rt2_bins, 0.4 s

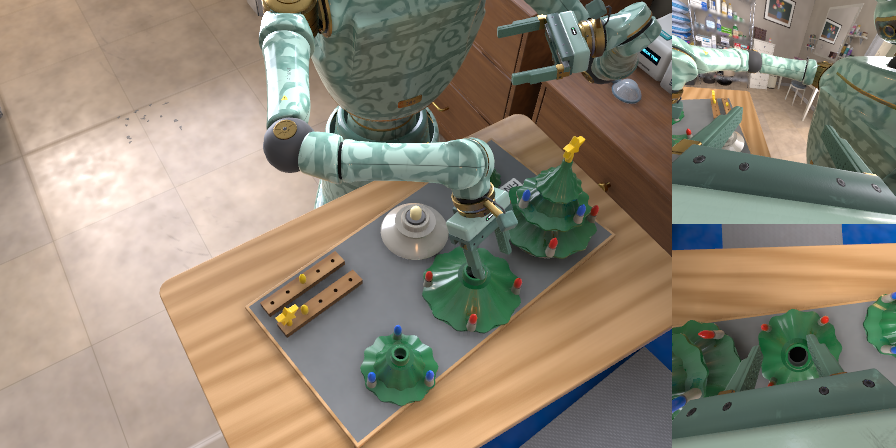R 655 -76 118, 39 16 -91, 38 -92 0, 62. L 383 82 308, -29 -94 -16, -96 29 3, 110. Base. Camera 1138 -502 1115, -54 17 -82, 36 93 -5

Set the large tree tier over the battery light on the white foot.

0 119 113 120 128 128 108 111 128 128 128 128 128 128 0 128 128 128
